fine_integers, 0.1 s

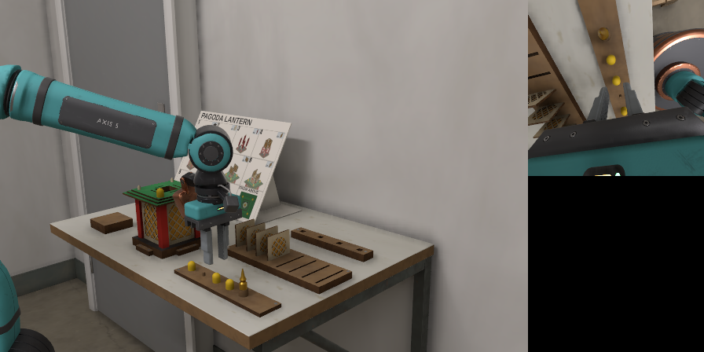R 453 -168 67, 0 0 -100, -98 -22 0, 27. Camera 22 -1142 502, 48 84 -25, 87 -50 -2
45333,-16791,6691,-24533,19575,45,2687

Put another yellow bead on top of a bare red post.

45408,-16817,6191,-24555,19592,-24,2687
